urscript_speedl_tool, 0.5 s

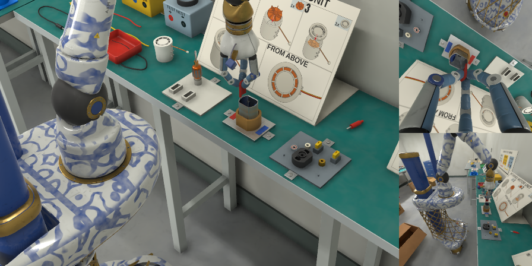R 39 900 1166, 1 100 1, -71 0 71, 4, tips 0 -11 147, 8 5 145, -8 5 146. Base. Camera 1031, -5 67 74, 100 7 0

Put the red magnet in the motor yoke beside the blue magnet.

speedl(in_tool([-0.003, -0.001, 0.010, 0.13, 0.10, 0.13]), a=5)
rq_move(255)
set_thumb([0.000, 0.000, 0.000])
set_index([0.000, 0.000, 0.000])
set_middle([0.000, 0.000, 0.000])
set_base([0.000, 0.000, 0.000])
